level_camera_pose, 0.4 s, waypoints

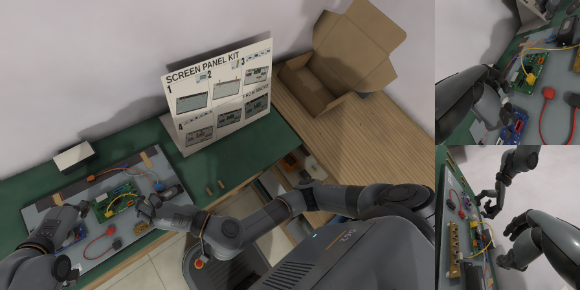R -65 622 112, -53 63 56, -81 -57 -13, 42, tips 16 18 124, 26 76 124, 6 76 125, -13 41 66. L -254 678 65, -1 100 9, -4 9 -100, 9, tips 17 -29 108, 25 -64 109, 6 -44 75, -13 -40 66. Base. Camera 733, 16 89 43, 98 -18 0
R484655278447563556419443487042t500500500i500500500m500500500r500500500 L437669266499600509496509400009t500500500i500500500m500500500r500500500 B500500500

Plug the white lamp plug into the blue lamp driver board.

R484655278447563556419443487041i500499501 L434671269509599509524506403009
